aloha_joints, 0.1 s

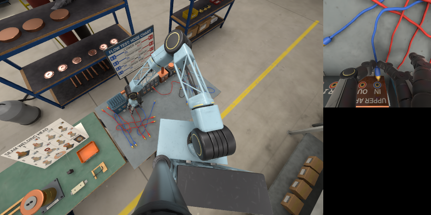R joints -17 77 48 107 -89 46 -15, 404 487 62, 0 1 -100, -69 73 1, 0, tips 0 -13 176, 30 95 177, 0 9 179, -30 95 176. Torso joints 784. Base. Head 5 68. Camera -2 209 1060, 38 4 -92, 10 -100 0
[-0.289, 1.344, 0.832, 1.872, -1.545, 0.798, -0.264, 0.00, 0.000, -0.013, 0.176, 0.030, 0.095, 0.177, 0.000, 0.009, 0.179, -0.030, 0.095, 0.176, 0.784, 0.000, 0.000, 0.000, 0.095, 1.179]

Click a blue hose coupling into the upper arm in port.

[-0.289, 1.345, 0.832, 1.868, -1.543, 0.798, -0.267, 0.00, 0.000, 0.009, 0.165, 0.030, 0.095, 0.177, 0.000, -0.024, 0.159, -0.030, 0.095, 0.176, 0.784, 0.000, 0.000, 0.000, 0.093, 1.178]
